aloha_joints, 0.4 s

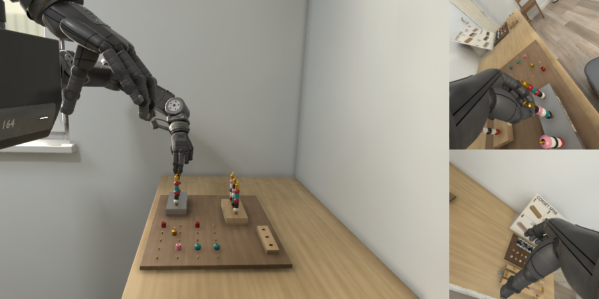R joints 142 81 -117 128 -96 79 -133, 434 -308 378, 0 0 -100, 100 0 0, 81, tips 13 -10 103, 18 89 104, 3 90 105, -11 90 102, -24 88 86. L joints 27 92 -49 114 118 -47 -65, 375 338 135, 0 0 -100, -34 94 0, 5, tips 13 -31 105, 20 -49 105, 5 -49 106, -8 -35 51, -18 -34 46. Torso joints 813. Base. Camera 608 -711 416, -8 98 -20, 100 9 3
[0.463, 1.600, -0.851, 1.989, 2.054, -0.824, -1.140, 0.06, 0.013, -0.031, 0.105, 0.020, -0.049, 0.105, 0.005, -0.049, 0.106, -0.008, -0.035, 0.051, -0.018, -0.034, 0.046, 2.472, 1.409, -2.043, 2.227, -1.673, 1.372, -2.323, 1.00, 0.013, -0.010, 0.103, 0.018, 0.089, 0.104, 0.003, 0.090, 0.105, -0.011, 0.090, 0.102, -0.024, 0.088, 0.086, 0.813, 0.000, 0.000, 0.000]

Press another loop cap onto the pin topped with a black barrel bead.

[0.458, 1.592, -0.856, 1.983, 2.047, -0.817, -1.143, 0.08, 0.013, -0.030, 0.105, 0.020, -0.050, 0.105, 0.005, -0.050, 0.106, -0.008, -0.035, 0.050, -0.018, -0.034, 0.046, 2.472, 1.409, -2.043, 2.228, -1.673, 1.372, -2.323, 1.00, 0.013, -0.010, 0.103, 0.018, 0.089, 0.104, 0.003, 0.090, 0.105, -0.011, 0.090, 0.102, -0.024, 0.088, 0.086, 0.813, 0.000, 0.000, 0.000]
